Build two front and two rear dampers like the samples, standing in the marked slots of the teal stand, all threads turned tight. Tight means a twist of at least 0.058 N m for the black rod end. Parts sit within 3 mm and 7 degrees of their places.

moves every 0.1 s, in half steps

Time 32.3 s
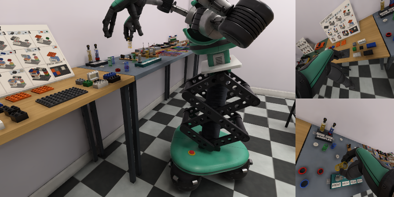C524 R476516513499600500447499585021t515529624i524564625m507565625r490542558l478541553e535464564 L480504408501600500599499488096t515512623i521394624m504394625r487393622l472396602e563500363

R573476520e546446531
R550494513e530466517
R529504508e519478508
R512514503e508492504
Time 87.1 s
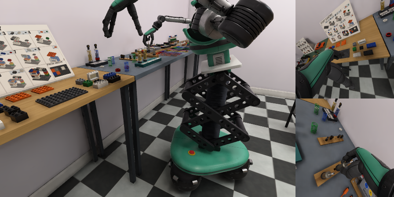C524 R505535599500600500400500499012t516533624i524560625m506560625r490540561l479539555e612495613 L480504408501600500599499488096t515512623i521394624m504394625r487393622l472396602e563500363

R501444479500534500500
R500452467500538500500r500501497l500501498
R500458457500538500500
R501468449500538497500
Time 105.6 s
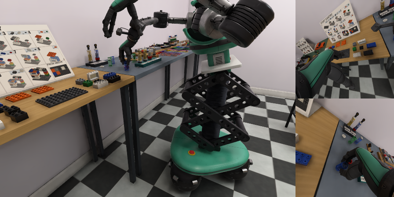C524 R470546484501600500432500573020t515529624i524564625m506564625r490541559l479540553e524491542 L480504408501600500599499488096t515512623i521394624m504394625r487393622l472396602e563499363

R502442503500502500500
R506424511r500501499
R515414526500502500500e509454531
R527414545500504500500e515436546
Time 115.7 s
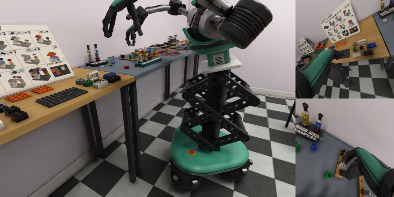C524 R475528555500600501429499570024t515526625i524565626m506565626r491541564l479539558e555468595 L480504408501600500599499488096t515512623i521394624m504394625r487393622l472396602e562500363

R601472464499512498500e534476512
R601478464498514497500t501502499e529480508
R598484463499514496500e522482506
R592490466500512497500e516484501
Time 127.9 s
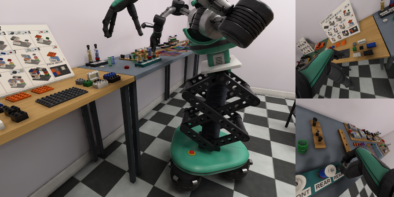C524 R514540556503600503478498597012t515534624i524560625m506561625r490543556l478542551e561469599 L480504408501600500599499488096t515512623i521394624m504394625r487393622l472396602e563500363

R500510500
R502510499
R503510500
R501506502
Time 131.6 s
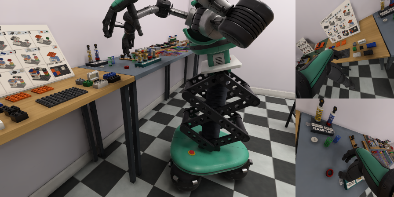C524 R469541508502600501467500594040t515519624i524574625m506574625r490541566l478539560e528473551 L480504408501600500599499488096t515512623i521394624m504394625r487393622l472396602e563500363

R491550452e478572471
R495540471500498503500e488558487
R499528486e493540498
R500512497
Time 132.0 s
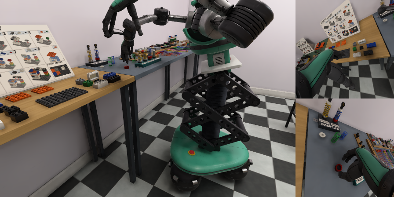C524 R467548502501600501465500594040t515519624i524574625m506574625r490541566l478539560e525486547 L480504408501600500599499488096t515512623i521394624m504394625r487393622l472396602e563500363

hold
hold
hold
R499514498e498518501
R499528498e497536502
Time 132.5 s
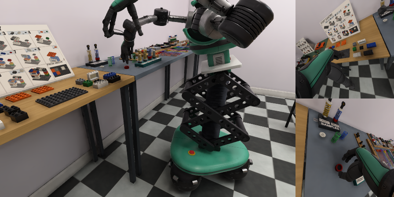C524 R467549502500600500465500594040t515519624i524574625m506574625r490541566l478539560e524487547 L480504408501600500599500488096t515512623i521394624m504394625r487393622l472396602e563500363

R500536500e496548505
R501532502t500503500i500497500m500497500e498542504
R500524500t500505500i500495500m500495500
R500512500t500505500i500495500m500495500
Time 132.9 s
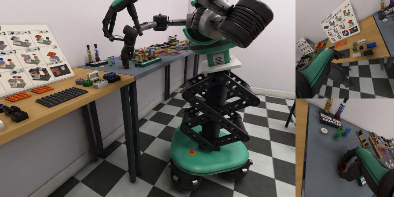C524 R467555502501600500465500594037t515521625i524573625m506573625r490541566l478539560e524495547 L480504408501600500599499488096t515512623i521394624m504394625r487393622l472396602e563500363

Rt500505500i500495500m500495500
Rt500504500i500495500m500496500
Rt500503499i500498499m500498499
Rt500506499i500497499m500497499r500500497l501501498
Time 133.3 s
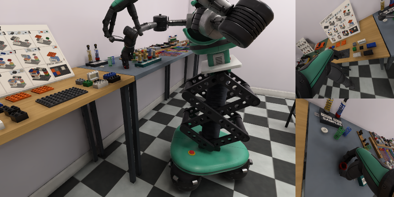C524 R467556502500600500465500594026t515526625i524566625m506567625r490541566l478539560e524496547 L480504408501600500599499488096t515512623i521394624m504394625r487393622l472396602e563500363

Rt500504499i500499500m500498499
Rt500504499i500498500m500497499r500500497l501500497
Rt500504499r500500497l500500498
Rl500500498
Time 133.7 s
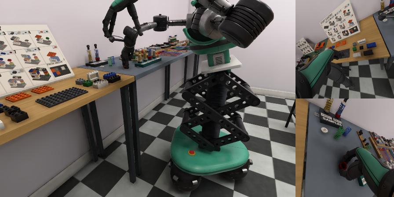C524 R467556502500600500465500594024t515527624i524566625m506567625r490540562l479539556e524496547 L480504408501600500599499488096t515512623i521394624m504394625r487393622l472396602e563500363

Rr500501498l500501498
hold
R500498500
R501486502
R502470506t500505499i499497499r500501498l500500499
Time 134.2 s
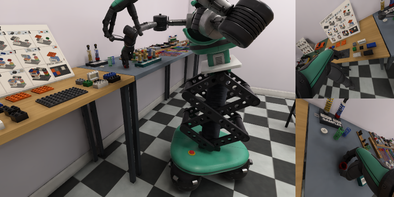C524 R467555502500600500465500594024t515527624i524566625m506567625r490541560l479540555e524495548 L480504408501600500599499488096t515512623i521394624m504394625r487393622l472396602e563500363

R505454526
R509444546500502500500
R515440569500504500500e517444565
R523440583500504500500e528418574
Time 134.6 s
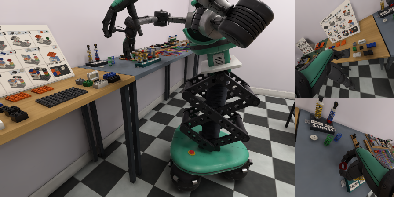C524 R470543513500600500467500594024t515527624i524565625m506567625r490542559l478540554e526488557 L480504408501600500599499488096t515512623i521394624m504394625r487393622l472396602e563500363

R532442591499504498500e540408575
R540444590499504498500e546428578
R546450588502504499500e554432572 Le500500500
R554454585502504499500e563428563
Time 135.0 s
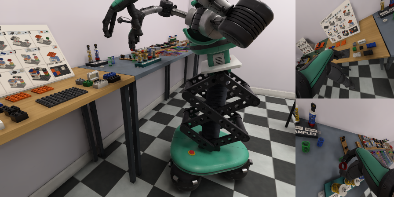C524 R479533532500600500469500595024t515527624i524565625m506567625r490542559l478540554e536472573 L480504408501600500599499488096t515512623i521394624m504394625r487393622l472396602e563500363

R563456580e571436564
R572460576499504498500e577446562
R582466571500504497500e580458560
R587470565502504499500e579478561
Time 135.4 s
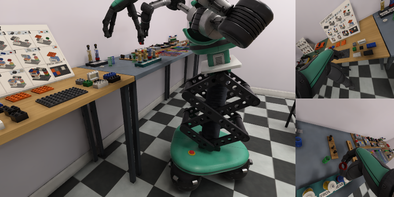C524 R494525547500600500472500596024t515527624i524565625m506567625r490542559l478540554e552460586 L480504408501600500599499488096t515512623i521394624m504394625r487393622l472396602e563500363

R589480555502504499500e576494560
R589488548500504497500e574502554
R574500534500504497500
R553508520
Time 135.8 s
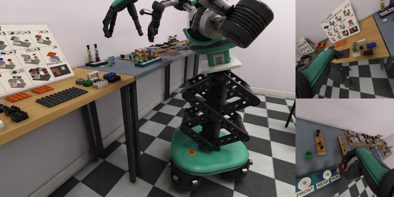C524 R511523556500600500474501597024t515527624i524565625m506567625r490542559l478540554e567460597 L480504408501600500599499488096t515512623i521394624m504394625r487393622l472396602e563500363

R530514510
R514514505
R504510502
hold
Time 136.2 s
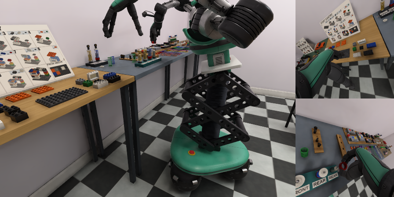C524 R514525557501600500474500597024t515527624i524565625m506567625r490542559l478540554e569462600 L480504408501600500599499488096t515512623i521394624m504394625r487393622l472396602e563500363

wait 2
R500502500
R498506501502500499500
R498520501
R500534500
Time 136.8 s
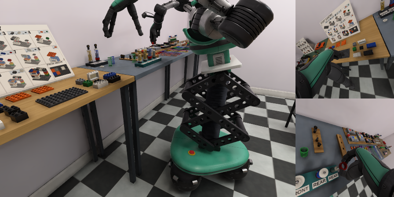C524 R514526557502600501474500597024t515527624i524565625m506567625r490542559l478540554e568462599 L480504408501600500599499488096t515512623i521394624m504394625r487393622l472396602e563500363

R502544499
R500546500
R500542500e489506498
R500534500e489504496
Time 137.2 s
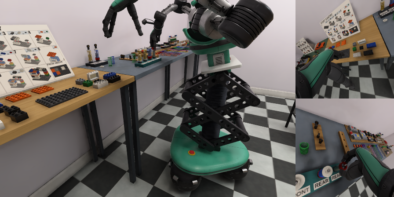C524 R514537557502600500474500597024t515527624i524565625m506567625r490542559l478540554e565465599 L480504408501600500599499488096t515512623i521394624m504394625r487393622l472396602e563500363

R500530500
R502534499
R501536502t502505499
R500534500
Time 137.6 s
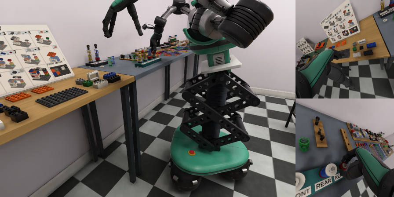C524 R514544557502600501474500597024t515527624i524565625m506567625r490542559l478540554e563467599 L480504408501600500599499488096t515512623i521394624m504394625r487393622l472396602e563500363

R500526500
R500518500t500504500i500498500m500498500
Rt500501500i500499500m500499500
R500504500t500499500i500501500m500501500
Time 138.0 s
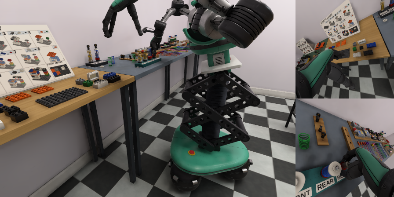C524 R514548557502600500474500597025t516526625i524565625m506567625r490542559l478540554e561469599 L480504408501600500599499488096t515512623i521394624m504394625r487393622l472396602e563500363

Rm500502500
Rt500498500i500502500m500502500
Rt500498500i500503500m500503500
Rt500495500i500506500m500505500r500500501l500500501
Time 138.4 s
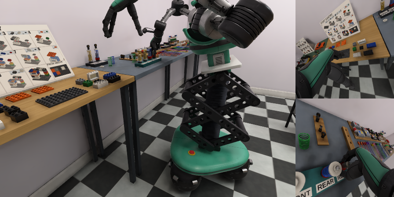C524 R514548557502600500474500597029t516525624i524568625m506569625r490542559l478540554e561469599 L480504408501600500599499488096t515512623i521394624m504394625r487393622l472396602e563500363

Ri500506500m500505500r500498503l500499502
Rt499496500r500499505l501498503
Rr500499505l501499503
R502492499t499500500i500499500m500499500r500500504l501499502
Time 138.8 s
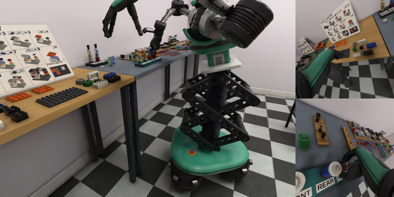C524 R514548557502600501474500597039t515520624i524573625m506574625r490541563l479539557e561469599 L480504408501600500599499488096t515512623i521394624m504394625r487393622l472396602e563500363

R502478499i500499500m500499500l500500502
R500458500t500501500
R496436501500498500500e523474500
R485420496l500500501e521464494
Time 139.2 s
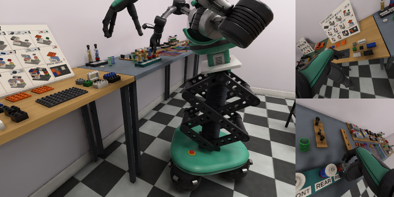C524 R514542557502600500474500597037t515521624i524573625m506573625r490541566l479539559e564466599 L480504408501600500599499488096t515512623i521394624m504394625r487393622l472396602e563500363

R468412491500498500500
R446420485500496500500
R423438481
R406460476500496500500
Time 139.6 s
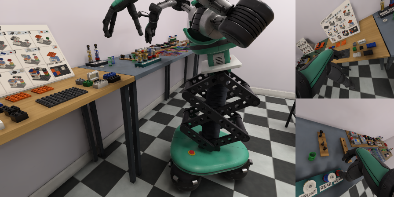C524 R505525555502600501472500596037t515521624i524573625m506573625r490541566l479539559e562460594 L480504408500600500599500488096t515512623i521394624m504394625r487393622l472396602e563500363

R399482473e441494449
R397498473498496501500e438502444
R395508474e439508443
R396518476500496503500
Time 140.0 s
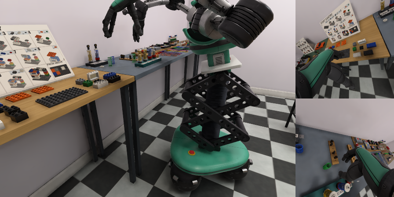C524 R481522549502600500470501595037t515521624i524573625m506573625r490541566l479539559e549460583 L480504408501600500599499488096t515512623i521394624m504394625r487393622l472396602e563500363

R398526475
R399532473
R401536475500496503500
R402542477e448540424
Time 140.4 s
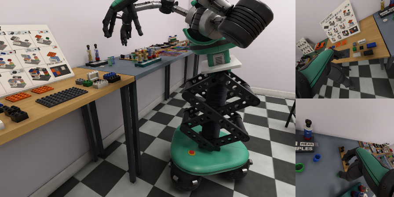C524 R460528543502600500468501595037t515521624i524573625m506573625r490541566l479539559e536468570 L480504408501600500599499488096t515512623i521394624m504394625r487393622l472396602e563500363

R406544478502496503500e452550421
R416542478
R435540484500498503500
R454532489500498503500e481550459
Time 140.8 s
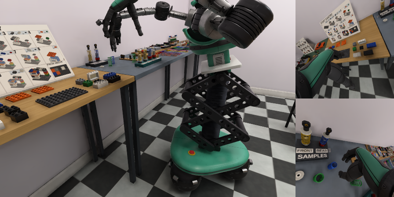C524 R443536539502600500466501594037t515521624i524573625m506573625r490541566l479539559e527478554 L479504408501600500599499488096t515512623i521394624m504394625r487393622l472396602e563500363

R475524497e489540478
R489516498
hold
hold
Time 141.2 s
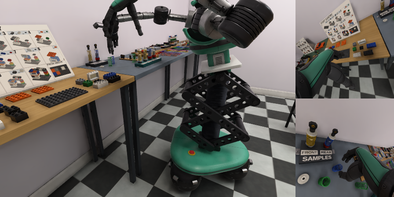C524 R439540538501600500465500594037t515521624i524573625m506573625r490541566l479539559e525484550 L480504408501600500599499488096t515512623i521394624m504394625r487393622l472396602e563500363

hold
hold
R500516500
R500530500e498528507
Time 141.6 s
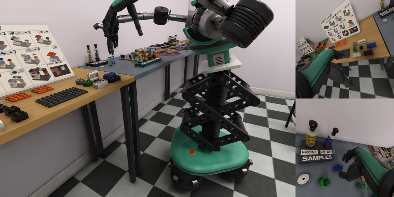C524 R439542538501600500465500594037t515521624i524573625m506573625r490541566l479539559e525484551 L480504408501600500599499488096t515512623i521394624m504394625r487393622l472396602e563500363

R500538500e496538508
R500536503t500503500i500498500m500497500e498532507
R501526502t500508500i500492500m500492500e499524506
R500514500t500502500i500499500m500499500e500518503
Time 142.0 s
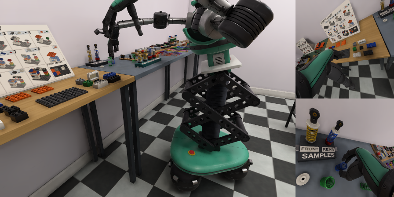C524 R439548538501600500465500594028t515525624i524568625m506568625r490541566l479539559e525491552 L480504408501600500599499488096t515512623i521394624m504394625r487393622l472396602e563500363

Rt501507499i500497500m500497499r500500499l500501498
Rt500503500i500497500m500496500r500500501l500501500
Rt500504500m500495500
Rt500503500i500495500m500496500
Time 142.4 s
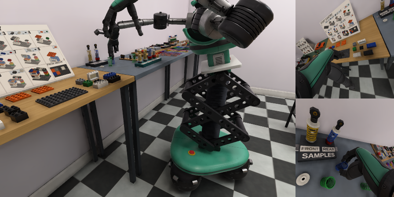C524 R439549538501600500465500594023t515528624i524566625m506565625r490541566l478539559e525492552 L480504408501600500599499488096t515512623i521394624m504394625r487393622l472396602e563500363

Rt500503499i500500499m500500499r500500499
Rt501507498i499499499m500499499r500500497l501500498
hold
Ri499496500m500496499r500500497l501500497
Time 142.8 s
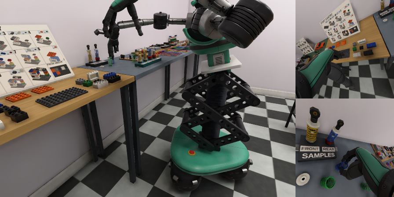C524 R439549538501600500465500594022t516530624i523566625m506566625r490541564l479540558e525492552 L480504408501600500599499488096t515512623i521394624m504394625r487393622l472396602e563500363

Rt500505499r500500497
Rl500500498
R503496500r500500497l500500498
R503484500
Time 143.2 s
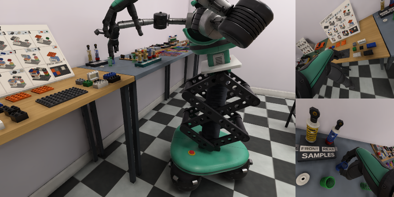C524 R439548539501600500465500594021t515529624i523565626m506565625r491540560l479540555e525492552 L480504408501600500599499488096t515512623i521394624m504394625r487393622l472396602e563500363

R508470501t500506499i500497499r499500497l500501498
R526454505500502500500
R547442512
R570436520500504500500t501507498m500498499r500501499l500501499
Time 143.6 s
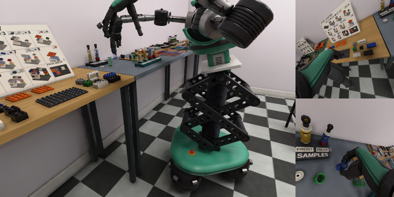C524 R446538540500600500466500594021t515529624i524565625m506565625r490540558l478541553e527487559 L479504408501600500599499488096t515512623i521394624m504394625r487393622l472396602e563500363

R585438523
R594442524500504500500e543460583
R597446525e550438570
R599450525500504497500e559422558 Le500502500
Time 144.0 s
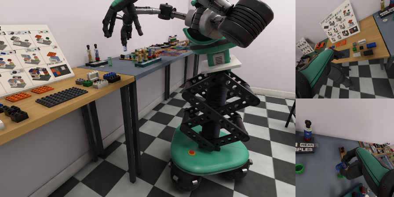C524 R465527545499600500468499595021t515530624i524565625m507566625r490541558l478541553e536477576 L480504408501600500599499488096t515512623i521394624m504394625r487393622l472396602e563500363

R602456525e567418549
R605460526500504497500e574420542
R605462526499506498500e581424537
R606466527e580446540
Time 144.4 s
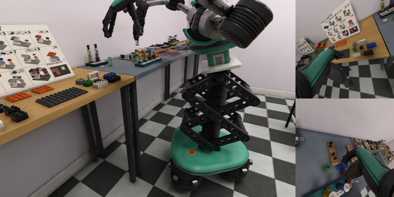C524 R487518550499600500471500596021t515530624i524565625m507566625r490541558l478541553e551460586 L480504408501600500599499488096t515512623i521394624m504394625r487393622l472396602e563500363

R606472527499504496500e575472546
R606480527499504496500e572492548
R599486525500504497500e569500545
R581498521
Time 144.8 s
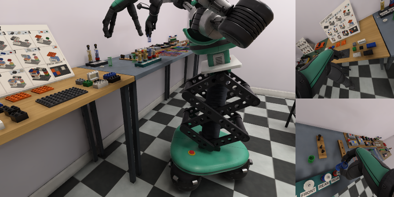C524 R508515555500600500473500596021t515530624i524565625m507566625r490541558l478541553e567457595 L480504408501600500599499488096t515512623i521394624m504394625r487393622l472396602e563500363

R556508515500504497500
R530514507
R514516505t501504499r500501500
R504510502t501503499i500498499
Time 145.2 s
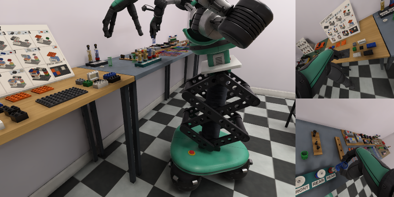C524 R514518557501600500475500597021t515529624i524565625m507566625r490542558l478541553e572459599 L480504408501600500599499488096t515512623i521394624m504394625r487393622l472396602e562500363

Rr500500501l501499501
hold
Rr500500501
hold
R502502499503500500500
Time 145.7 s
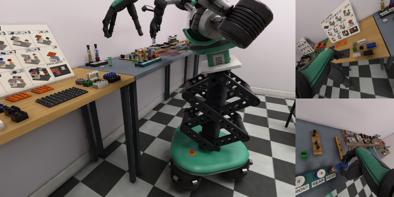C524 R514518557501600500475500597022t516529624i524565625m507565625r490542559l479540553e571459599 L480504408501600500599499488096t515512623i521394624m504394625r487393622l472396602e562500363

R502506499
R502520499503500500500
R500534500
R500544500
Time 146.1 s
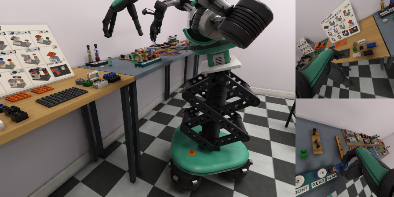C524 R514523557501600502475499597022t516529624i524565625m507565625r490542559l479540553e570460599 L480504408501600500599499488096t515512623i521394624m504394625r487393622l472396602e562500363

R500548500
R502542499e489506498
R502534499
R500532500
